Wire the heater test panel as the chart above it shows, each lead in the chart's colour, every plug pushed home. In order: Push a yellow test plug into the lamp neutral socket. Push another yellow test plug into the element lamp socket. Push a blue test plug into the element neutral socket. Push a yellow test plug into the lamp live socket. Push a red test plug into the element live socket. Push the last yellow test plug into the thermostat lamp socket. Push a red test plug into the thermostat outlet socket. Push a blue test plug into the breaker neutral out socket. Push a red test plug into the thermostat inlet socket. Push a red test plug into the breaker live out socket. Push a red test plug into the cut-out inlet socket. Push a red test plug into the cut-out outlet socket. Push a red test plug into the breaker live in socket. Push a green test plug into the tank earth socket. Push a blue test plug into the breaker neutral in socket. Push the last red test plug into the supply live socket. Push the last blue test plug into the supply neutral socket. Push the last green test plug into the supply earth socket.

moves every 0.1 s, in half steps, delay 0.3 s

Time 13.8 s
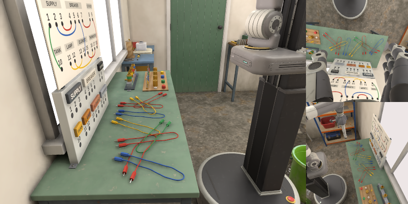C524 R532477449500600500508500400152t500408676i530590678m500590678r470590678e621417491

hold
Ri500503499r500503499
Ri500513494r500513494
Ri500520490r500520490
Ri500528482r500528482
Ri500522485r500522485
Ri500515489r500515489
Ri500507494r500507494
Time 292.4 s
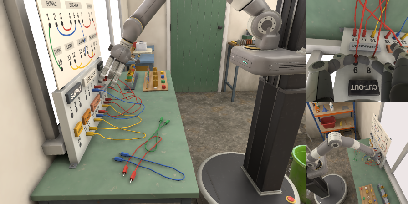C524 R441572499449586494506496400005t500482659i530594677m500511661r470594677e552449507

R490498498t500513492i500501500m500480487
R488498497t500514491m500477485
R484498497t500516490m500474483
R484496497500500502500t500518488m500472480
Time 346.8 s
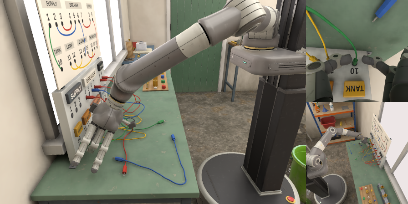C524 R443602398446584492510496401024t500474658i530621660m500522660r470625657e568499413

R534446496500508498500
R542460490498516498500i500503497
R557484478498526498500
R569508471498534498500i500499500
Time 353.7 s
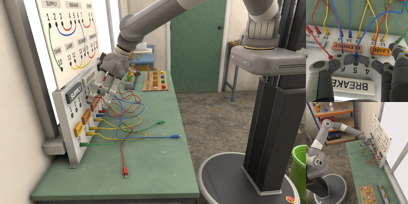C524 R444571444448585505502507400005t500483660i530592677m500511662r470592677e569473423

Rr500501499
R500500500i500501499r500502499
hold
R496498502500496500500
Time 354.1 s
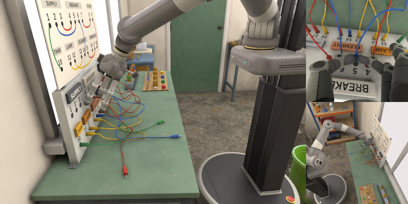C524 R443571443448585505502507400005t500483660i530594677m500512662r470593677e568473423

R492494502500490500500
R490494502500490500500
R490498502
R492500502
R492502500
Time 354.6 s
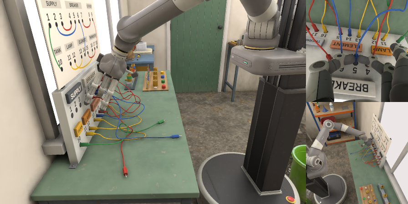C524 R442571444448585503506507400005t500483660i530593676m500512662r470594676e567472425

R492500500
R492500500
R492498500
R490498500t500513492i500501500m500481488
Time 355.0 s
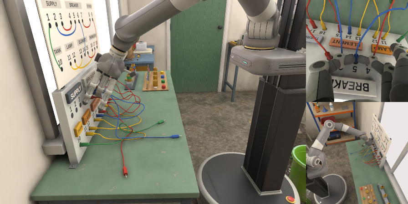C524 R440571444448585502507507401005t500483660i530594676m500512662r470594676e565473426

R488498499t500515491m500478486
R488498497t500517489m500475483
R486498497t500519487m500472480
R484498497t500521486m500470478
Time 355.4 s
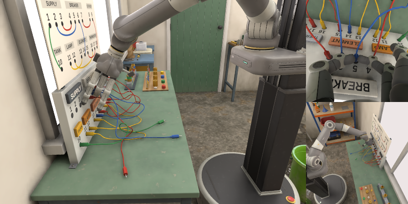C524 R439571444448585502508507401005t500483660i530594676m500512662r470594676e564474426

R482498497t500522485m500467475
hold
hold
R492498498498502500500t500518488m500473481
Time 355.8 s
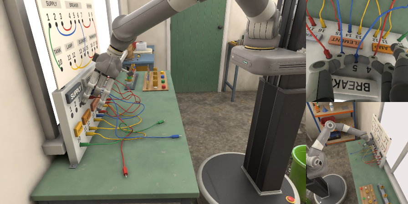C524 R438571444449586501510507401005t500483660i530595676m500512662r470594676e563474427

R498500500500500500500t500507496m500488494
R500500500t500499500m500501500
R502500500502500502500t500498500m500502500
R512506499514496507500t500496500m500504500
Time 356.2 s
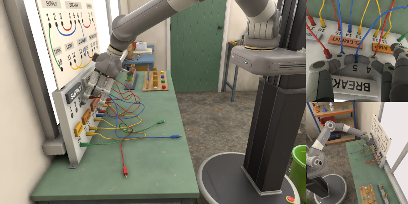C524 R438571444449586501511507401005t500483660i530595676m500512662r470594676e563473427

R522510497527494513500t500495500m500505500
R524514495533490517500t500496499i500514493m500508499r500514493
R520516495533490515500t500504499i500517491m500501499r500520489
R512512501522494509500t500506499i500521487m500500499r500522487
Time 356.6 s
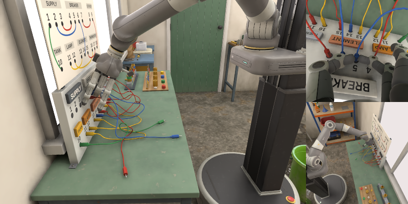C524 R439571444446584505513515402009t500481660i530595676m500513662r470594676e568475422

R504504500508498504500t500506499i500515490m500497499r500516489
Ri500513490m500497499r500511491
R500502502r500507494
Rm500498500
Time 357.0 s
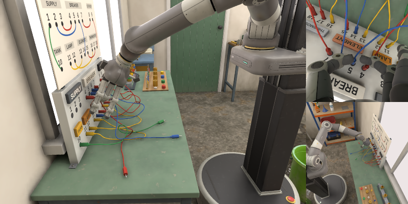C524 R443573443438576517516534407009t500483659i530613666m500516660r470615665e575481414

Ri500502498m500498500
R494500502
R488500501t500504499i500502498m500496500r500501499
R484500499t500500499m500495500
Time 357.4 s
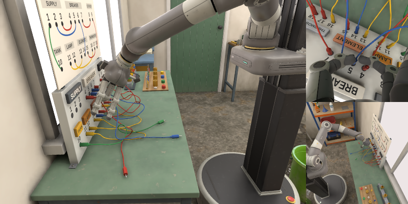C524 R443573443438576517516534407005t500485658i530623659m500513660r470624658e575481414

R484498499i500501499
R478496499m500499500
R474498499t500506497i500497503m500490494r500497503
R472498499t500513493i500493506m500479486r500493506
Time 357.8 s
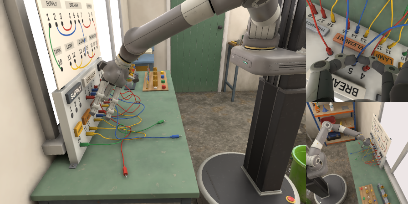C524 R441574444438576517516534407002t500486657i530625657m500511660r470624657e573482415

R468498497t500518490m500472479r500493506
R474500497i500492506m500472480r500492506
Ri500492506r500492506
Ri500492506r500492506
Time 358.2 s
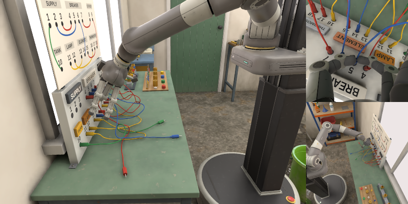C524 R440573444438576518516534407001t500486655i530621660m500511659r470621661e572484415

Ri500492505r500492505
Ri500492505r500492505
Ri500492505r500492505
Ri500492505r500492505
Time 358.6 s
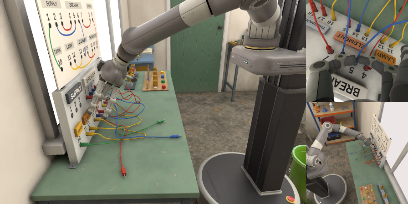C524 R440573444438576517516534408001t500486655i530612667m500511659r470612667e572483415

R476500495t500516491i500495502m500474482r500495502
R478500495t500507497i500507496m500486491r500507496
R484500495t500495501i500519487m500503499r500516490
R492500496t500490503i500520486m500511501r500519487
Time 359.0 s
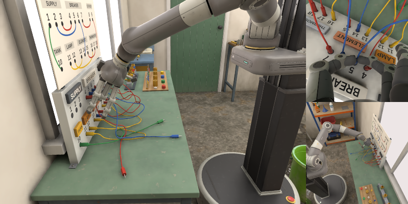C524 R440573444438576517516534408001t500486655i530602673m500511659r470602673e572483415

R504496496t500489504i500514489m500513502
R518490497t500488504i500509493m500513503r500510492
R528478499t500493502m500509502
R536464500t500498500
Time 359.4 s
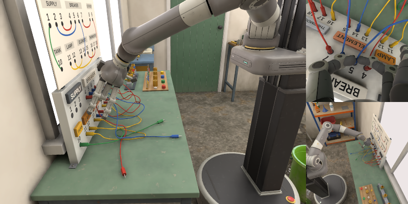C524 R440573444437576517516534407009t500483655i530618662m500515658r470617664e573482415

R540454494498496498500t500501499m500499500
R547452480496490498500t500502500m500496500
R552454462494480496500
R557462442490470494500
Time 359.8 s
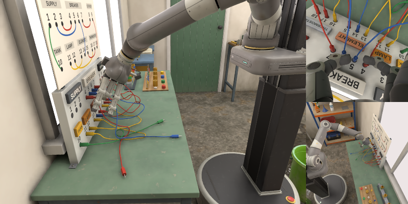C524 R446567443437576517516534407028t500474658i530625657m500526661r470624657e580474414

R559476431486462491500e515396573
R557498422488454491500e494408584
R554518418490448492500e479436577
R548536418490448492500e465470557
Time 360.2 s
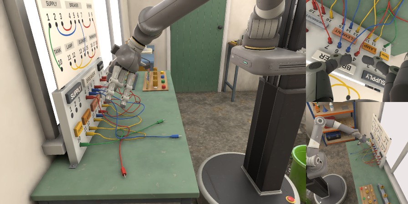C524 R458558432438579500534527410022t500476658i530625657m500522661r470624657e587454424

R543548422492446492500e458496534
R541560422494442492500e451518514
R542570420494440492500e446536500
R542574420496438492500
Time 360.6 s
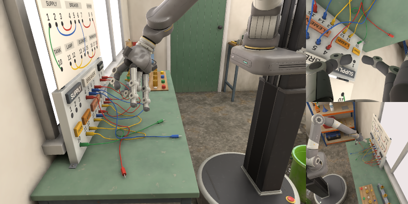C524 R470563414448581473567519428022t500476658i530625657m500522661r470624657e582446437

R541572422496438492500
R537570424496440490500
R527568429498442490500
R502558448501446488500
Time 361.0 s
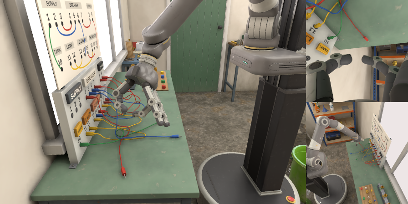C524 R479578395470583452593513465022t500476658i530625657m500522661r470624657e571455435

R479546469501450486500
R460534494503462486500
R450528508505472486500
R449524512505478488500
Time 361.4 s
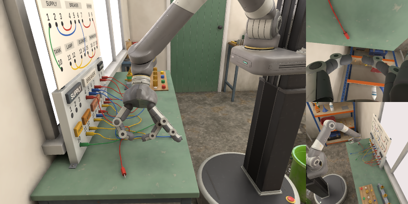C524 R483591381499584445600505507022t500476658i530625657m500522661r470624657e557473434

R453528512502484490500
R466530510502488494500
R482526505500494498500
R494518498
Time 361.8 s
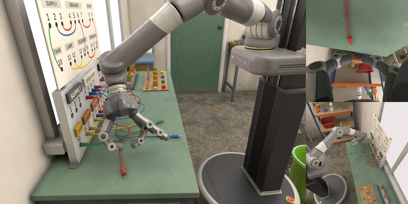C524 R473597382519585450596495528022t500476658i530625657m500522661r470624657e543494440

R500508498
hold
hold
hold
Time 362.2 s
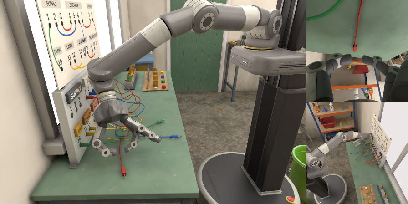C524 R470602383523584452594493532022t500476658i530625657m500522661r470624657e540502443

R502518492500498500500
R505536482
R505548480500498500500
R505546484500496500500
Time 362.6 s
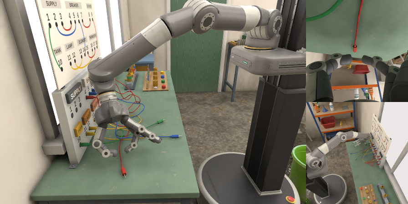C524 R470602383523584452594493532022t500476658i530625657m500522661r470624657e540503442

R504536490
R502524492
R502510494
hold
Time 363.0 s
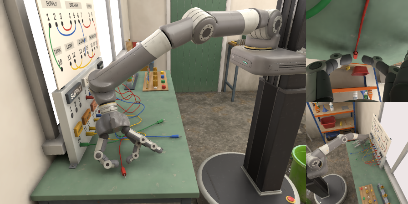C524 R471612379525585453593492535022t500476658i530625657m500522661r470624657e539514442

Rt500502500m500495499
hold
Rt500503501m500495500
Rt500503500m500495500
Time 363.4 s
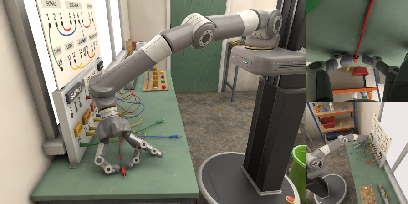C524 R471614378524585452593493535021t500477657i530626656m500521661r470624657e539515442

Rt500503500m500495500
Rt500504500m500495500
Rm500495500
Rt500504500m500495500
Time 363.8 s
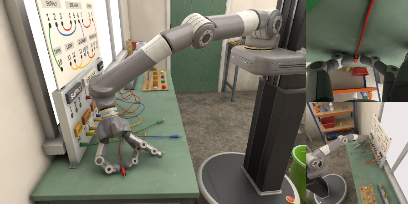C524 R471614378524585452593493535012t500480658i530626656m500515660r470624657e539515442

Rt500499500i500499501m500499499
Rt500506496i500497503m500488492r500498502
Rt500513492i500494506m500478484r500495505
Rt500518488i500491508m500471478r500492506
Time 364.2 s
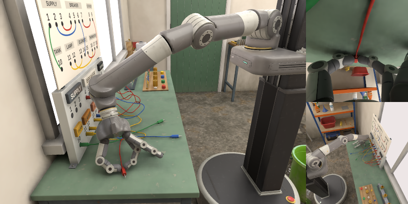C524 R471614378524585452593493535006t500482658i530626656m500512661r470624657e539515442

Ri500490508r500492507
Rt500520488i500490508m500470478r500492506
Rr500492506
Ri500492506r500492505
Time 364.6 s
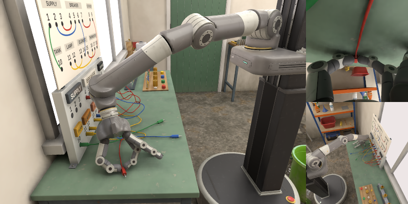C524 R472614378525585453593492535006t500482658i530623658m500511660r470618663e539515442

Rt500520487r500492505
Ri500492506r500492505
R498500500r500492505
R498492500
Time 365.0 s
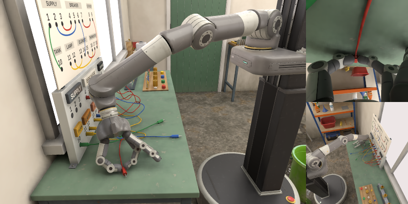C524 R472614378525585453593491535006t500482658i530621660m500511661r470609669e539515442

R496474498498502504500
R496458500498504504500i500492506
R498442502498514502500t500518488i500492505m500471479r500499500
R494432504500524502500t500515490i500492505m500476483r500498501
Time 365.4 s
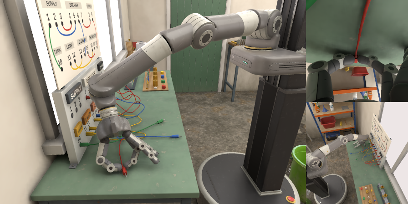C524 R472612379525585453593492535006t500482658i530617663m500511661r470601674e539512442

R490426506500536502500t500512493i500492505m500481488r500496502
R490430508500546504500t500512492i500492505m500480487
R487434515502554504500t500514491i500492505m500477485r500498500
R485438521502558502500t500516489i500492504m500475482r500500499
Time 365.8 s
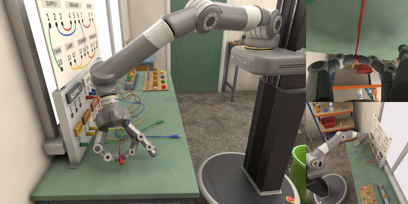C524 R470599379516584449598494521006t500482658i530607670m500511661r470599675e544493438

R485444527502558502500t500518488i500495502m500472479r500500499
R482448535502558502500t500520487m500470477r500498500
R482452541504558502500i500497501r500498501
R482452545504560502500
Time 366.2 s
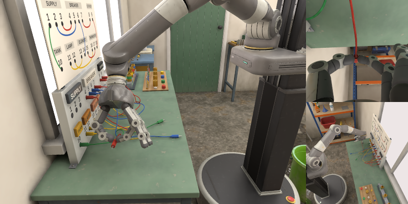C524 R467585383492585447598496479006t500482658i530598675m500511661r470596676e556473435

R482454545504560502500
R482454545504558502500
R484452547504558502500
R484450549504560502500
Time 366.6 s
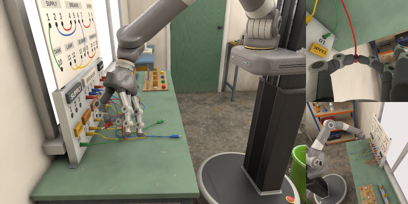C524 R462574392469585458578498438006t500482658i530595676m500511661r470594676e568461431

R484452551504560500500
R484454551506558500500
R480466547506550500500
R476484539506542500500
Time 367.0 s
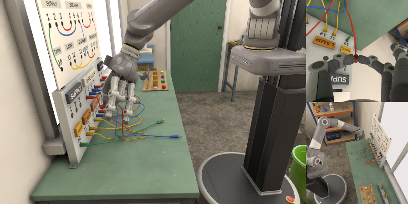C524 R458563404453585477543500409006t500482658i530594676m500511661r470594677e580459425

R469512529506530500500
R465532516504518500500
R464546508
R466550502t500517489i500498501m500474481r500499500
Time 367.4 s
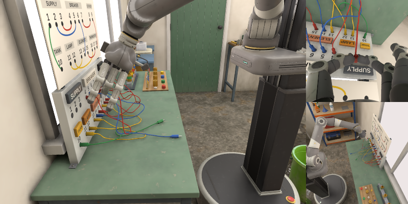C524 R454557414448586498508502400006t500482658i530594676m500511661r470594677e582468417

R472544501t500514491i500496502m500478485r500496501
R478532499i500498501m500477485r500498501
R486520499m500478485
R492510502t500511493i500499500m500483489r500499501
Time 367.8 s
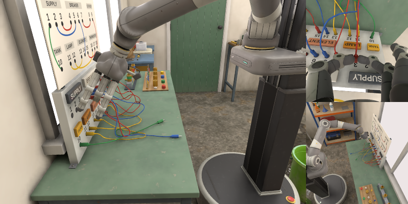C524 R446567416449586502502504400006t500482658i530594677m500511661r470593677e574477416

Rt500510494i500500499m500485490r500501500
R500500500i500501499
Ri500503499r500502499
R500500500
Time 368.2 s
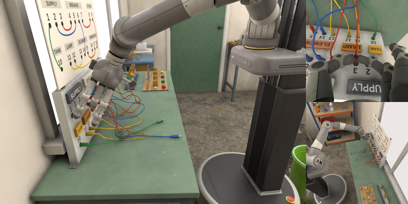C524 R443572416448586502503504400006t500482658i530591678m500511661r470591678e572480417

hold
R496498500500498498500
R490496502500494496500
R488496501
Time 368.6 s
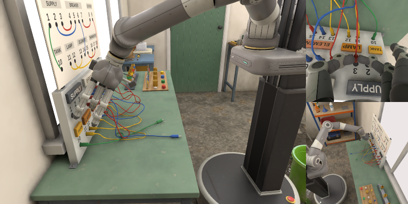C524 R443572416448586502503504400006t500482658i530594677m500511661r470593677e572480417

R490500502
R492502498
R492500500
R492500502
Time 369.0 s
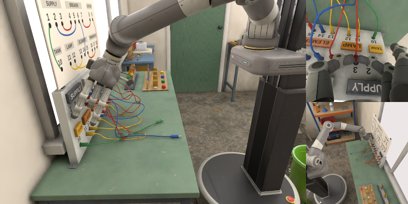C524 R441571416450587500505504400006t500482658i530594677m500511661r470593677e570480418

R490498502
R490498500
R490496500t500512493i500501500m500482489r500501499
R488496499t500514491m500479486
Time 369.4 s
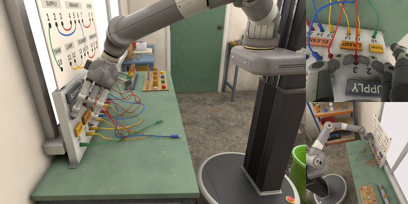C524 R439571416450587500505504400006t500482658i530594677m500511661r470594677e568481419

R484496497t500515490m500476484
R482496497498500502500t500517489m500473481r500501500
R480496497t500519487m500471478
Rm500470476
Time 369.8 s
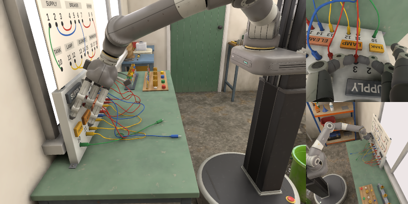C524 R439571416450587500507504400006t500482658i530595676m500511661r470594676e567482419

R482496495
hold
hold
R492498498498504500500t500514492m500477485
R498500500500502500500t500504498m500493496r500501500
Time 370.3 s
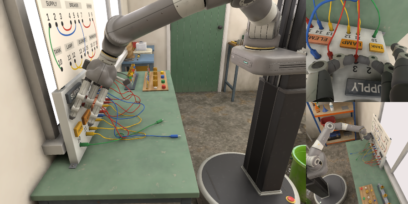C524 R438571416450587499509504400006t500482658i530595676m500511661r470594677e566481420

R500500500t500499500m500501500r500501500
R502500500t500497500m500502500r500499500
R510504498498502504500t500496500m500504500r500499500
R518508499498500506500t500495500i500502499m500506500r500502499
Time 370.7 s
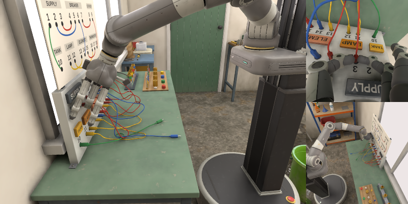C524 R438571416450587499510504401006t500482658i530595676m500511661r470594677e566481420

R522510497500500508500t500499500i500515491m500506500r500516492
R518512497500500508500i500517491m500504499r500520489
R510508498i500516490r500523485
Ri500516489m500500499r500516489
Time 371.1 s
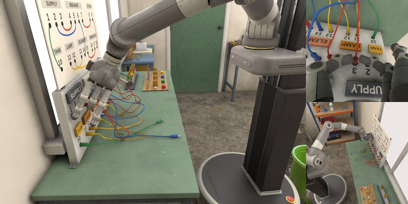C524 R441573416447585498509503400015t500478658i530598675m500517661r470597675e571479418

Ri500511491r500512491
Rt500505500i500512490m500496500r500507494
Rm500495500
Rt500505500m500495500
